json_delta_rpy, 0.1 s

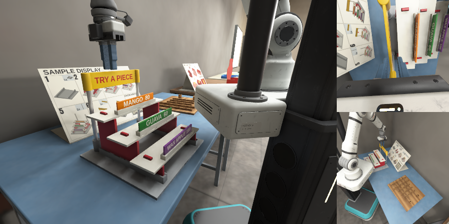R 117 513 1080, 0 0 -100, -63 -77 0, 22. Base. Camera -419 397 1100, 94 -13 -32, -14 -99 1

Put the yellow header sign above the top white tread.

{"arm": {"position": {"x": -10.0, "y": -11.5, "z": 5.6}, "grip": 0.55}}
